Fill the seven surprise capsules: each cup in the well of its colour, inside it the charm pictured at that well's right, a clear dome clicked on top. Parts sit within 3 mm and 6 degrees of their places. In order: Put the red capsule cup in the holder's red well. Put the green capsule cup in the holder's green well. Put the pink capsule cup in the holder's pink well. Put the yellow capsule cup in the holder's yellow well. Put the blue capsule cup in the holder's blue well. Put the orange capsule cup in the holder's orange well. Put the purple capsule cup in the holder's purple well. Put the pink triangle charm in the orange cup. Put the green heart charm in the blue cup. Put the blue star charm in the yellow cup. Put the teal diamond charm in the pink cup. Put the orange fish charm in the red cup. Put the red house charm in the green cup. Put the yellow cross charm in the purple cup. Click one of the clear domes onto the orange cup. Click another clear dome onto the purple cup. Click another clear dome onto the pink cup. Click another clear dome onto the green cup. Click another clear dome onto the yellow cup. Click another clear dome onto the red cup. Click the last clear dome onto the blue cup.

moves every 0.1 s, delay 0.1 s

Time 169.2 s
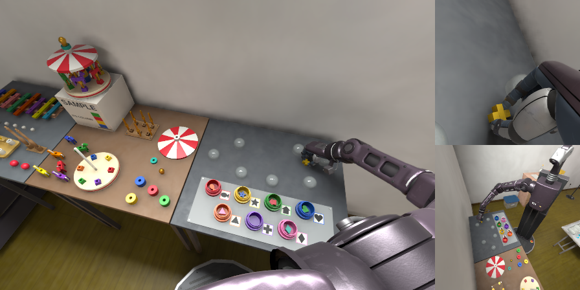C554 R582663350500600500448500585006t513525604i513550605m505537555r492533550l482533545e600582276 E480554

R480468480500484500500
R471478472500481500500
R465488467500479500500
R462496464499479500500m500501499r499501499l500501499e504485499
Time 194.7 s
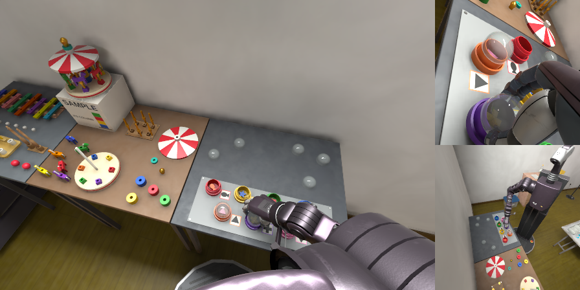C554 R527659297499600501429499570040t512510604i519563605m504562604r491536547l482535543e594599240 E480554

R501506500
R500500501499498499500
R500500501499488499500
R499501500500476500500
R499501500500469500500e523469555
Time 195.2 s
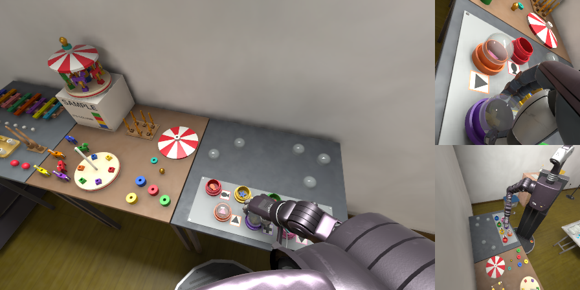C554 R528657297500600500425500566040t513510604i519563605m504562605r491536547l482535543e596597242 E480554

R499501500499469500500
R500502500499479500500
hold
hold
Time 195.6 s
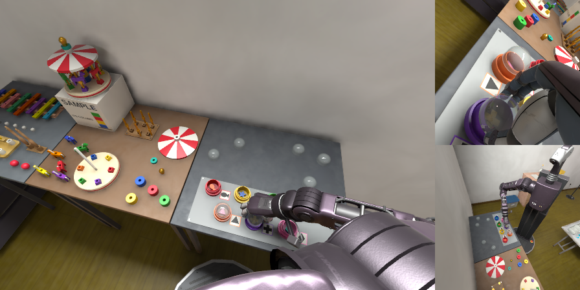C554 R527657296500600500406500534040t513510604i519563605m504562605r491536547l482535543e602586261 E480554

hold
R500501500t500520496i500491498m500491497
R499500500t501500500i500499500m500499500
Rt500498500i500502500m500502500
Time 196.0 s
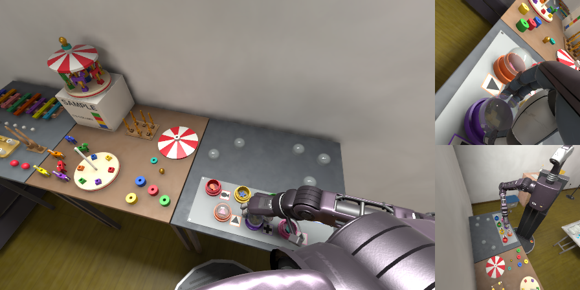C554 R528657296500600500406500533040t513510604i520564605m504562605r491536547l482535543e603586262 E480554

R499500500t500496500i499504500m500504500
Rt500492500i500511500m500511500r500500501l500500501
Rt499493500i500510500m501511500r501497503l501498503
Rt499497500i501506500r500498505l500499503
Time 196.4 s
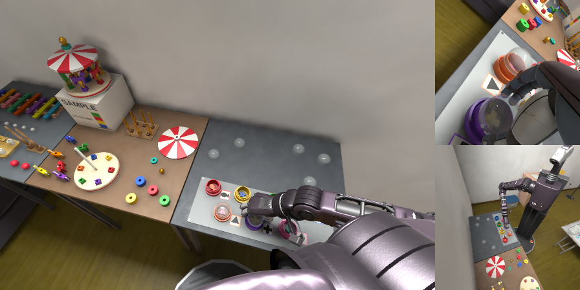C554 R528657296500600500405500533051t514505604i519569605m504568605r491536547l481535543e603586262 E480554

Rt499501500m501503500r500499503l501498504
R499493500t500498500i500504500m500504500r500500502l500499503
R500481501m500504500r500500502l501499503
R505474508500504500500
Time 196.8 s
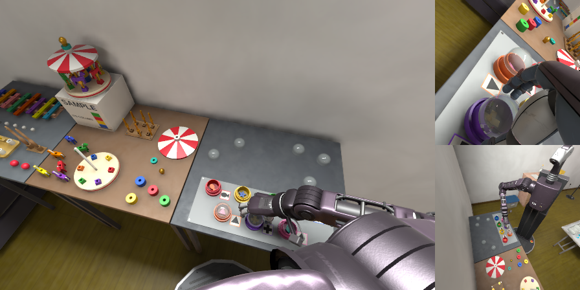C554 R527657296500600500406500533062t513502604i520576606m505576605r492534552l482533548e603585262 E480554

R514475520500511500500r500500502
R522483531500517500500r500500502l500500501
R528492538500519500500e505486499
R530498540500520500500e503493498
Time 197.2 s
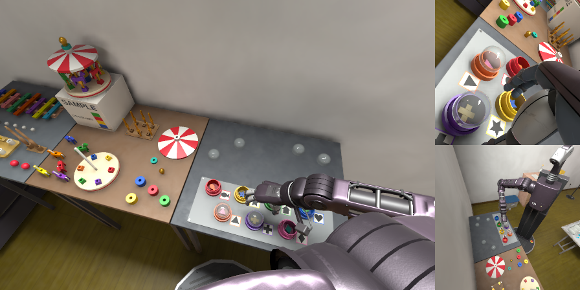C554 R533648303500600500410500544067t513499604i520579605m505579605r492533554l482533550e606576264 E480554

R530499542500520499500e501498499
R530500542501520499500e500501501
R530499542501520499500e498503502
R530500541501520500500e497506503
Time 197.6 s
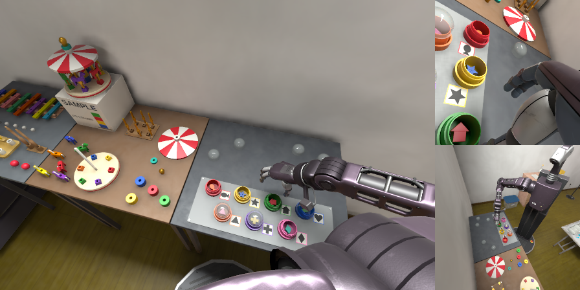C554 R544647319500600500425500566067t513499604i520579605m505579605r492534555l482533550e607575264 E480554

R530500541500520500500e496508505
R530500541500519500500
R530500541500519499500
R530500541501520499500
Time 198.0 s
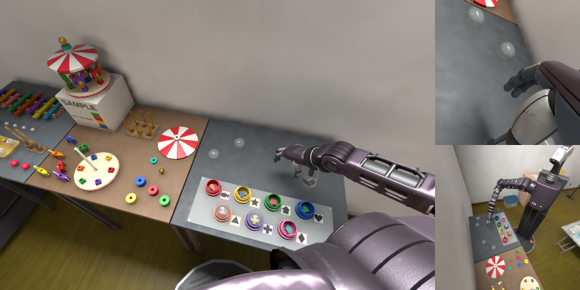C554 R556647335499600500445500584067t513499604i520579605m505579605r492534555l482533550e606577266 E480554

R530500541501520499500
R530501541500520499500
R529505540500519499500
R526510536500517500500
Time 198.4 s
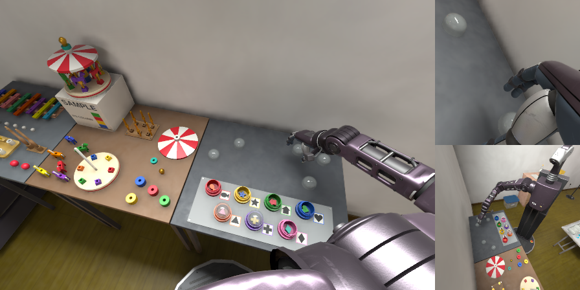C554 R569647351500600500469500595067t513499604i520579605m505579605r492534555l482533550e602583271 E480554

R521515530501514500500
R513515519501510499500
R505509509
hold
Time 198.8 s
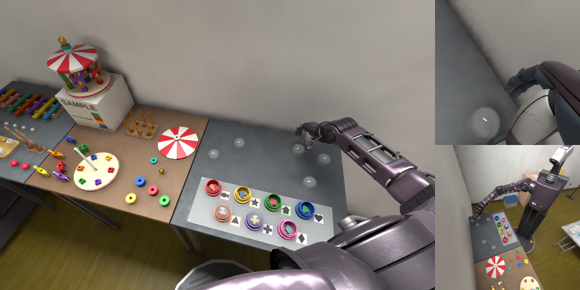C554 R577652363499600500489500599067t513499604i520579605m505579605r492534555l482533550e595590277 E480554

hold
hold
R499499499500500500500
R500502499t500506500i500496500m500495500
R500514499
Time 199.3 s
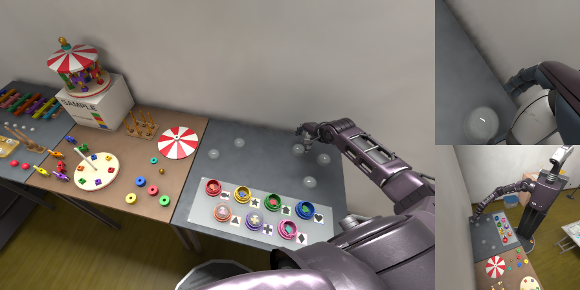C554 R578653364500600500490500599067t513499604i520579605m505579605r492534555l482533550e594591278 E480554

R500528499t500506500i500496500m500495500
R500531499t500506500i500496500m500495500
R500525499t500505500i500496500m500495500
R499514499t499505500i500496500m500495500
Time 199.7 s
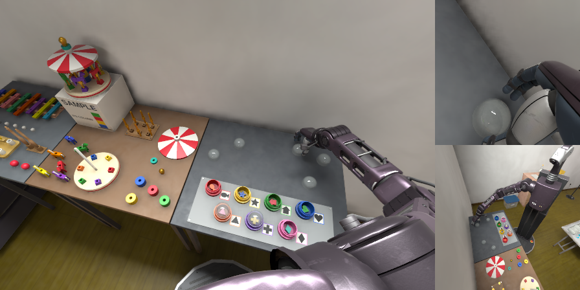C554 R578661364500600500490500599055t513506604i520574605m505573605r492534555l482533550e591595279 E480554

Rt499505500i500496500m500495500
Rt500505500i500496500m500495500
Rt500504500i500495500m500495500
Rt500499500i500495500m501500500
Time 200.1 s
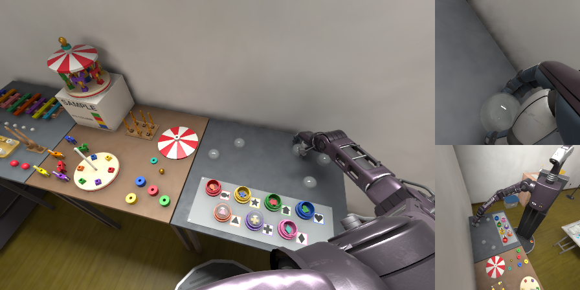C554 R578665364500600500490500599044t512511604i520569605m505568605r492534555l482533550e589597279 E480554

Rt500501500i501500500m500499500
Rt501515498i500495499m500493498r500500499l500500499
Rt502529493i499489498m499486496r500500498l501500498
Rt503536488i498483496m499482494r500500497
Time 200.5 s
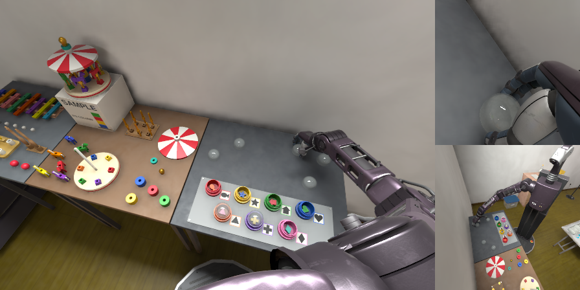C554 R578665364500600500490500599042t513512604i520567605m505566605r492534555l482533550e589597279 E480554

R499500500t503534489l501500498
Rt503534488i498481496m500480494r500500498l501500498
Rr500500498
Rr500500498l500500498
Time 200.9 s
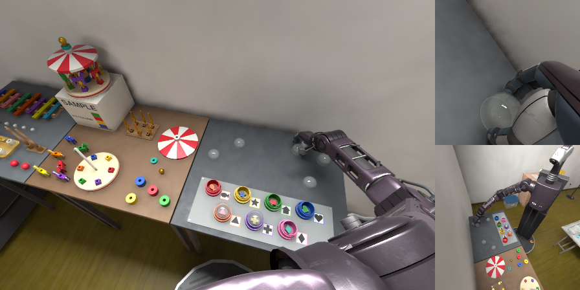C554 R578665364500600500490500599037t513515604i519565605m505565605r492533552l483533547e589597279 E480554

hold
Rt503534488m500482494r500500498l500500498
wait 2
R500499498
Rr500501499l500501499
hold
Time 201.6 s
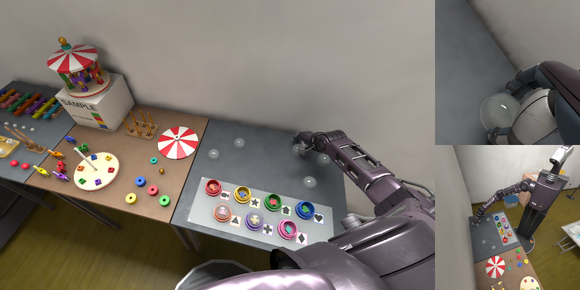C554 R578665364500600500490500599037t513515604i520565605m505564605r492533549l482533544e589597279 E480554

hold
R498486498500499500500
R497472495500498500500r499501499l500501499
R494464484500495500500
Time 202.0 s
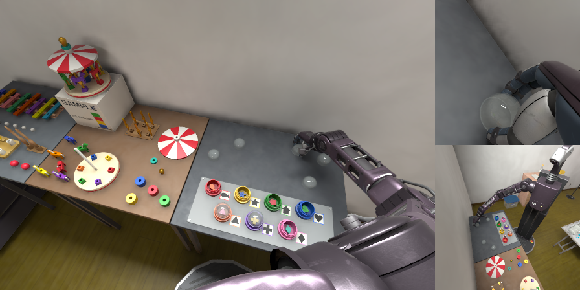C554 R578664363500600500490500599037t513515604i520565605m505564605r492534548l482534544e590596278 E480554

R490466470500492500500
R484477456500490500500
R480488447500489500500r500501500
R479497443499489500500e516485463
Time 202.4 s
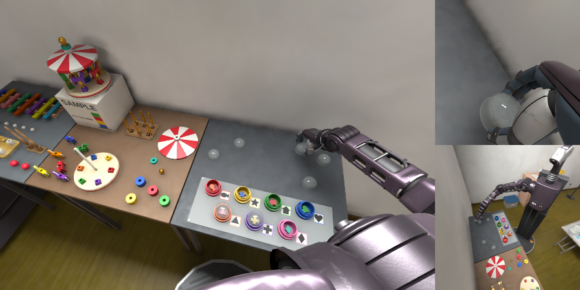C554 R575651354500600501481499598037t513515604i520565605m505564605r491535547l482535543e600586271 E480554

R479499443499489500500e511491461
R479500443499489501500
R479500443500489501500
R480500443500489500500
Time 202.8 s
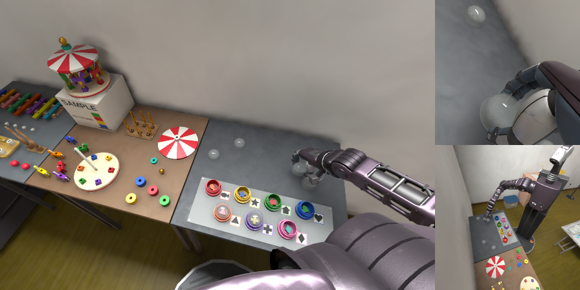C554 R567651332500600500467500594037t513515604i520565605m505564605r491536547l482535543e605582256 E480554

R480501443500489500500
R479501443499489500500
R479501444499489500500
R481501448499490500500
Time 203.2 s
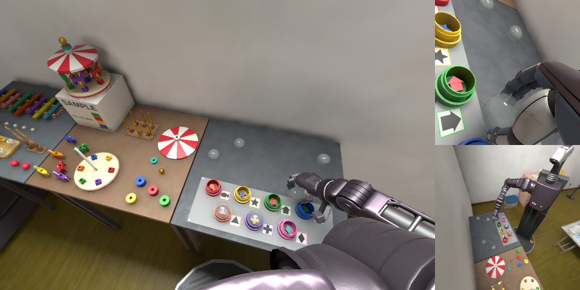C554 R560651310500600501453499588037t513515604i520565605m505564605r491536547l482535543e606579239 E480554

R483503453500491500500e492495464
R487508466499494500500e490502472
R491513480499496500500
R496511492
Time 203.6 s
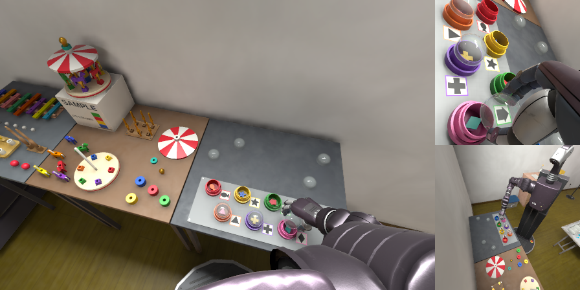C554 R554652292500600500443500582037t513515604i520565605m505564605r491536547l482535543e603578226 E480554

hold
hold
hold
hold
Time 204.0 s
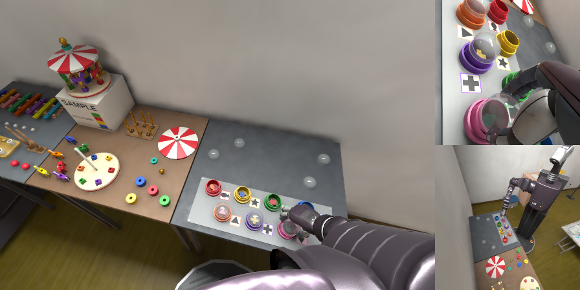C554 R553655289500600500442500581039t512514604i520566605m505565605r491536547l482535543e602579224 E480554

hold
R498500502
hold
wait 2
R500502501
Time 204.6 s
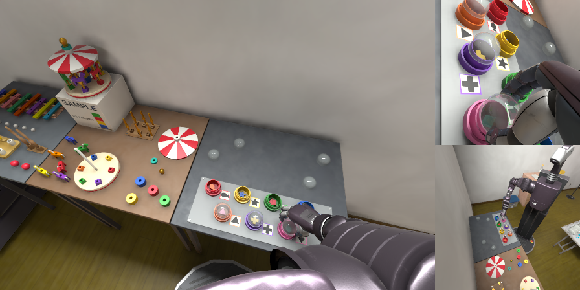C554 R553655290500600500442500581039t512513604i520566605m505565605r491536547l482535543e602579225 E480554

R500503501
R500503500
R499502500
hold
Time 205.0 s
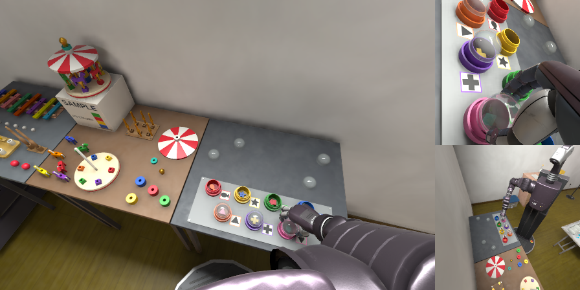C554 R553656290500600500442500581039t512513604i520566605m505565605r491536547l482535543e602580225 E480554

R499501501
R499501501
hold
R499501500
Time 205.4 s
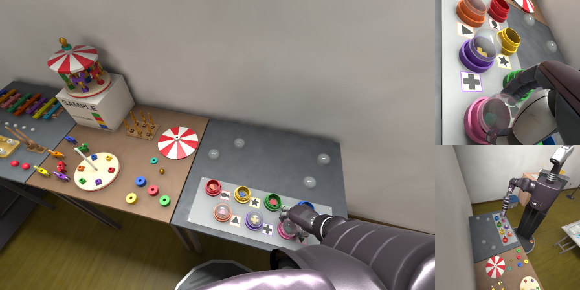C554 R553656290500600500442500581039t512513604i520566605m505565605r491536547l482535543e602580225 E480554

R499501500
R499502500
hold
hold
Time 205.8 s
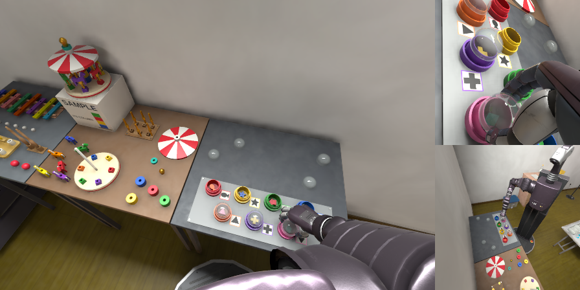C554 R553657290500600500442500581039t512513604i520566605m505565605r491536547l482535543e602580225 E480554

R499501501
hold
hold
hold
R499505500
